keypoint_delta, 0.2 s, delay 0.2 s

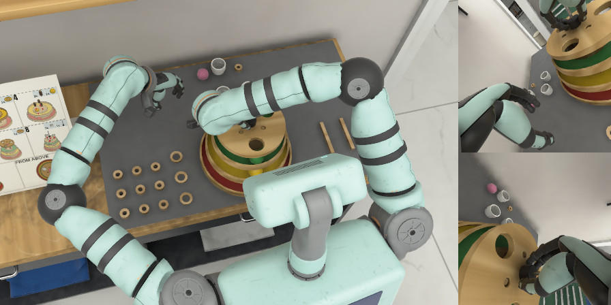R 101 1025 602, 40 91 -8, 29 -4 96, 23, tips 13 21 105, 20 56 106, 5 57 106. L -99 1043 664, 0 100 0, -71 0 -70, 44, tips 12 -11 105, 20 -68 106, 5 -67 105. Base. Camera 1226, 4 89 45, 100 -5 0

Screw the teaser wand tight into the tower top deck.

R504501464526501554461498580t500493500i500509499m500507500 L500500500504499503497500496t500500500i500500500m500501500
